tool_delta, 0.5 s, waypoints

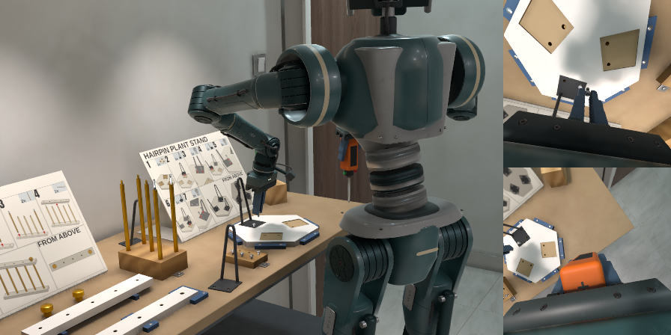R 284 427 1852, -17 95 28, 85 0 52, 42. L -6 567 1771, -17 98 9, -50 -1 -87, 9. Base. Camera 647, -1 24 97, 100 4 0

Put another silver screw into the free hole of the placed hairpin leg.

R500500499500500500490 L485447533503500511491
